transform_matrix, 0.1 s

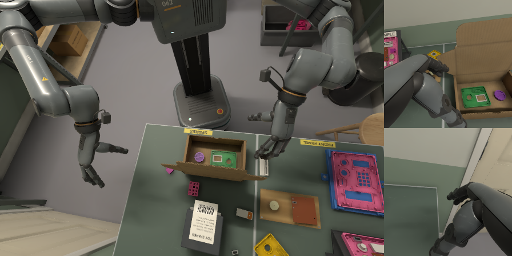R 579 -365 979, 34 25 -91, 70 -72 6, 96, tips 17 -13 122, 29 106 123, 6 107 125, -18 107 121. L 598 91 982, -9 -47 -88, -99 9 6, 96, tips 17 13 122, 29 -106 123, 6 -107 124, -18 -107 121. Base. Camera 743 -70 1523, -38 -4 -92, 22 97 -13
right matrix: 0.635 0.695 0.338 0.579 0.649 -0.717 0.255 -0.365 0.419 0.058 -0.906 0.979; gripper: 0.096; thumb: 0.017 -0.013 0.122; index: 0.029 0.106 0.123; middle: 0.006 0.107 0.125; ring: -0.018 0.107 0.121
left matrix: -0.050 -0.994 -0.094 0.598 -0.880 0.088 -0.466 0.091 0.472 0.059 -0.880 0.982; gripper: 0.096; thumb: 0.017 0.013 0.122; index: 0.029 -0.106 0.123; middle: 0.006 -0.107 0.124; ring: -0.018 -0.107 0.121
base: 0.000 0.000 0.000

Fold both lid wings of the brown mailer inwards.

right matrix: 0.635 0.695 0.338 0.579 0.649 -0.717 0.255 -0.354 0.419 0.058 -0.906 0.982; gripper: 0.080; thumb: 0.017 0.002 0.124; index: 0.028 0.093 0.124; middle: 0.006 0.098 0.125; ring: -0.017 0.098 0.121
left matrix: -0.052 -0.996 -0.073 0.606 -0.881 0.080 -0.467 0.091 0.471 0.040 -0.881 0.985; gripper: 0.090; thumb: 0.017 0.005 0.124; index: 0.028 -0.098 0.124; middle: 0.006 -0.098 0.124; ring: -0.017 -0.098 0.121
